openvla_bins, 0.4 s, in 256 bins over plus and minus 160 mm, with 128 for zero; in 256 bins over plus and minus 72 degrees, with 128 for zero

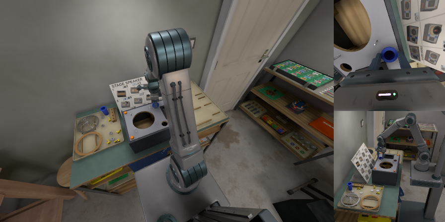R -79 -50 776, 0 64 77, -15 -76 63, 48. Base. Camera 1599, 0 -64 -77

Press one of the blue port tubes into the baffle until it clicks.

128 137 139 128 128 128 89 128 128 128
